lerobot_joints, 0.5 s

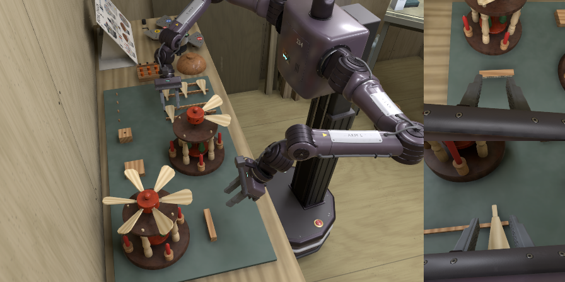R joints 98 56 -123 88 -33 33 -129, 549 -210 75, 11 63 -77, 99 -16 1, 48. L joints 105 90 -103 113 -54 -5 -83, 530 379 196, 59 -16 -79, -26 -96 0, 37. Torso joints 772. Base. Camera 810 979 1127, -24 -65 -72, -94 35 0
{"right_j1.pos": 98.0, "right_j2.pos": 55.7, "right_j3.pos": -123.2, "right_j4.pos": 87.8, "right_j5.pos": -32.9, "right_j6.pos": 32.8, "right_j7.pos": -128.6, "right_grip.pos": 43, "left_j1.pos": 105.0, "left_j2.pos": 90.0, "left_j3.pos": -103.1, "left_j4.pos": 113.5, "left_j5.pos": -54.0, "left_j6.pos": -4.5, "left_j7.pos": -83.0, "left_grip.pos": 34, "t1.pos": 772.1, "forward.pos": 0.0, "left.pos": 0.0, "turn_left.pos": 0.0}

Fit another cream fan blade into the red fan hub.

{"right_j1.pos": 96.6, "right_j2.pos": 54.1, "right_j3.pos": -123.9, "right_j4.pos": 83.8, "right_j5.pos": -32.4, "right_j6.pos": 36.5, "right_j7.pos": -131.3, "right_grip.pos": 43, "left_j1.pos": 105.1, "left_j2.pos": 90.0, "left_j3.pos": -103.1, "left_j4.pos": 113.5, "left_j5.pos": -54.1, "left_j6.pos": -4.5, "left_j7.pos": -83.0, "left_grip.pos": 34, "t1.pos": 771.5, "forward.pos": -0.1, "left.pos": 0.0, "turn_left.pos": 0.0}
